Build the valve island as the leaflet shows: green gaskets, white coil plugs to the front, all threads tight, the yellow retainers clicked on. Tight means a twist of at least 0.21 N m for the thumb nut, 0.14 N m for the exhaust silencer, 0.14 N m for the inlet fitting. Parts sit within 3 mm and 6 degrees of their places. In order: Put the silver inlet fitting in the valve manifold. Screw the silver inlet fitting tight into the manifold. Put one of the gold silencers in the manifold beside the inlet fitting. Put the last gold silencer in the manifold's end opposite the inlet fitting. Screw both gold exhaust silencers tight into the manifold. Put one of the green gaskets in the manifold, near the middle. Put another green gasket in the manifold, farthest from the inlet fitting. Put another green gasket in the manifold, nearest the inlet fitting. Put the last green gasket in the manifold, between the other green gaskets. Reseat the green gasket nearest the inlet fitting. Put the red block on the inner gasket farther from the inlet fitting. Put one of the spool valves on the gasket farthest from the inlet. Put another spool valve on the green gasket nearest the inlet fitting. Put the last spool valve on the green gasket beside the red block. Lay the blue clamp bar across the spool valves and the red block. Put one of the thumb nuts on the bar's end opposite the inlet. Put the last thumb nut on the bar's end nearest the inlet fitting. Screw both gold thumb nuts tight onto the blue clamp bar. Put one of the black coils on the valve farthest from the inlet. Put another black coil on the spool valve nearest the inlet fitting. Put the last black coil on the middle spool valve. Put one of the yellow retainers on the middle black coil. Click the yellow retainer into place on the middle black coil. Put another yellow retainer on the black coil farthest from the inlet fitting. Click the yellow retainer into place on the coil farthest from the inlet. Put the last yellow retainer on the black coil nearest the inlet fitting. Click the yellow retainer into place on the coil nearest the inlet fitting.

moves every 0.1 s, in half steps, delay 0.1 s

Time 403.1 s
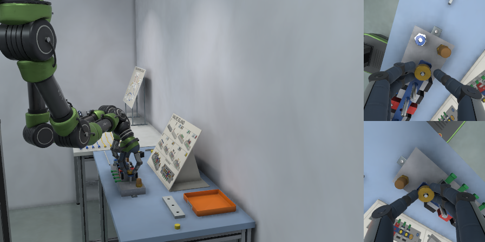C512 R444645654500600500411500547020t500482644i512518646m488520646e404585579 L428645708500600500580500561033t500526645i512475647m488476646e355599634

R499498498t500503499i500498499m500497499 Lt500496500
R499498498500490500500t500499500i500501500m500501500 Li500505500m500504500
R499498498501456502500t500498500i500502500m500502500 L499496498500502500500t500496500i500504500m500504500
R500498500501416502500t500497500i500503500m500503500 L499496498500508500500t500499500i500502499m500502500
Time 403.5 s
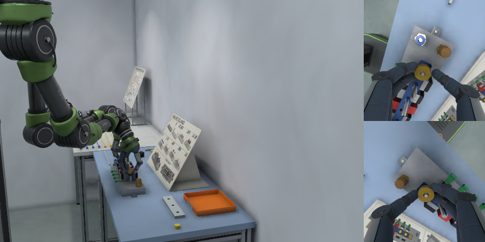C512 R444645654500600500408500540023t500480645i512520646m488522646e404585578 L427645708500600500580500560025t500522645i512480647m488479647e355599634

R500498500500390500500t500497500i500503500m500503500 L498496496500540500500t500491497i500508497m500508498
R498498501502380499500t500497500m500501500 L500498496498576501500t500484493i500515494m500514495
R498498501502378499500i500502500 L500498496500604500500t500484493
R498498501502378499500t500498500i500502500m500501500 L501498497500616500500t500483493i500514495m500513495
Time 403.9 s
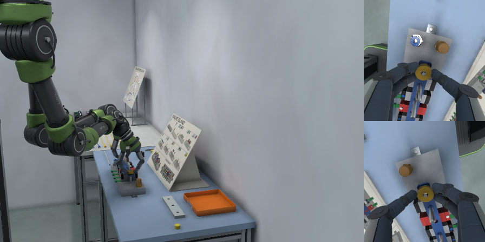C512 R444645655499600499404499473029t500477645i512523646m488524646e402591568 L427645707499600500596501528020t500519644i512482646m488482646e357599636

R497498499502378499500t500498500 L500496496499620498500
R497498499504386498500 L500496496499620498500t500483493i500515495m500514495
R499498498504420500500t500498500i500501500 L498496496499620498500
Rt500499501 L498496496499612498500
